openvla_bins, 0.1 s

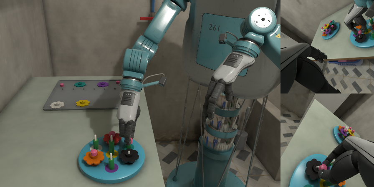R -31 128 684, -2 89 45, -27 43 -86, 5, tips 15 33 124, 16 60 125, 7 45 63. L 207 29 626, -2 90 44, 69 -31 65, 96, tips 15 12 123, 21 -106 124, 4 -106 125. Base. Camera 1290, 2 -90 -44

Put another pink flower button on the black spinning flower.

128 131 128 128 128 128 0 128 128 128 128 128 128 128 128 128 128 128 128 128 128 128 255 128 128 128 128 128 128 128 128 128 128 128 128
